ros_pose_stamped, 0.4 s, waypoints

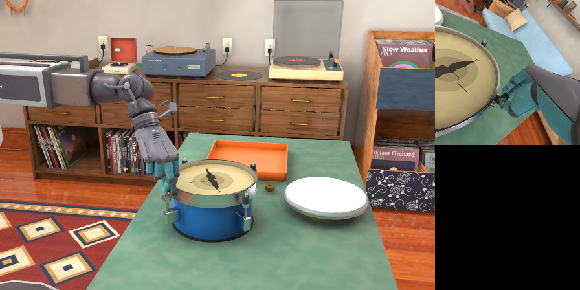R 575 -390 137, 0 0 -100, 31 -95 0, 8, tips 16 37 121, 23 61 122, 7 59 122, -8 28 67, -17 31 58. Base. Camera 444 -1351 592, 24 91 -35, 97 -25 0
pose: {position: {x: 0.5749, y: -0.3899, z: 0.1368}, orientation: {x: -0.988, y: -0.157, z: 0.002, w: 0.001}}
gripper: {position: 0.0082}
thumb: {thumb_x: 0.0158, thumb_y: 0.0370, thumb_z: 0.1212}
index: {index_x: 0.0234, index_y: 0.0614, index_z: 0.1221}
middle: {middle_x: 0.0065, middle_y: 0.0591, middle_z: 0.1224}
ring: {ring_x: -0.0081, ring_y: 0.0284, ring_z: 0.0671}
little: {little_x: -0.0166, little_y: 0.0306, little_z: 0.0579}
base: {forward: 0.0000, left: 0.0000, turn_left: 0.000}

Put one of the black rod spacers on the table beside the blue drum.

pose: {position: {x: 0.5741, y: -0.3905, z: 0.1653}, orientation: {x: -0.988, y: -0.157, z: 0.002, w: 0.001}}
gripper: {position: 0.0000}
thumb: {thumb_x: 0.0155, thumb_y: 0.0438, thumb_z: 0.1187}
index: {index_x: 0.0232, index_y: 0.0588, index_z: 0.1219}
middle: {middle_x: 0.0063, middle_y: 0.0543, middle_z: 0.1208}
ring: {ring_x: -0.0081, ring_y: 0.0285, ring_z: 0.0630}
little: {little_x: -0.0161, little_y: 0.0307, little_z: 0.0583}
base: {forward: -0.0001, left: 0.0001, turn_left: 0.000}
